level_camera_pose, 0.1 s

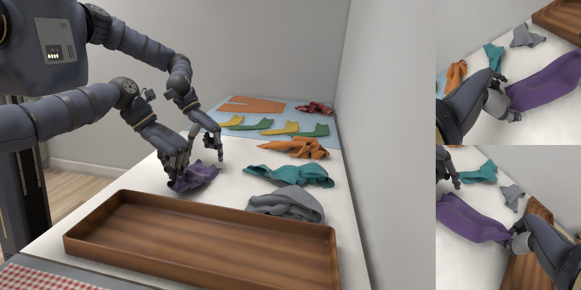R -92 333 696, 2 100 5, 98 -1 -21, 0, tips 16 41 123, 16 56 125, 7 45 63, -10 43 56, -22 42 51. L -27 353 880, -6 98 -20, -96 0 28, 58, tips 14 3 124, 15 -97 126, 7 -43 75, -10 -40 66, -21 -39 59. Base. Camera 401, 1 34 94, 100 -4 0
R477583424502600505598499479000t500500500i500500500m500500500r500500500l500500500 L493588470494598480404500528058t500500500i500500500m500500500r500500500l500500500 B500500500

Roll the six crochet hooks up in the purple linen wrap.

Rt501510496i502489496r500499500l501499500 L493590470494598480404500528061t500502500i500498500m500500499l501500500
